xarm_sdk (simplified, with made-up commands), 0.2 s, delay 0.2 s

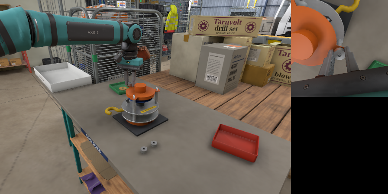R 713 81 164, 0 0 -100, -50 87 0, 24. Base. Camera 260 -521 454, 61 66 -43, 74 -67 2
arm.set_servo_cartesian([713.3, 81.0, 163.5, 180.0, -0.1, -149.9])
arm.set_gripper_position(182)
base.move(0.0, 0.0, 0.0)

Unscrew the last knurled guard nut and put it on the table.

arm.set_servo_cartesian([713.4, 81.1, 164.3, 179.9, -0.1, -94.0])
arm.set_gripper_position(102)
base.move(-0.1, 0.0, 0.0)
